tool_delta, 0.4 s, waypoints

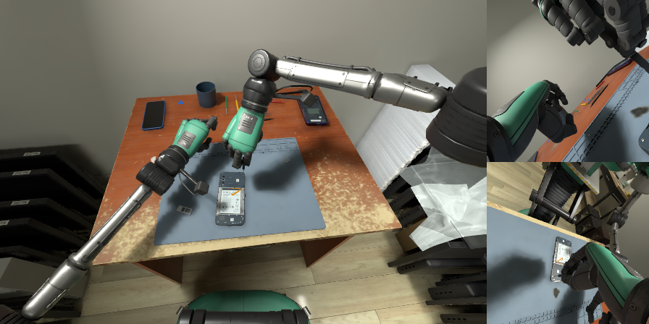R 7 411 315, -7 99 10, -38 7 -92, 0, tips 13 38 125, 21 48 122, 4 54 123, -9 33 67, -19 34 62. L -93 433 434, 26 63 73, -38 76 -52, 10, tips 17 -29 107, 18 -65 108, 6 -43 74, -10 -40 66, -21 -40 60. Base. Head 0 44. Camera 1257, 0 80 60, 100 0 0

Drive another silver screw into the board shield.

R501500502500500502501t498508497i500499500m501494497r500500500l501500500 L500499500500500500499t500500500i500501500m500500500r500500499l499500499 B500500500 E500500
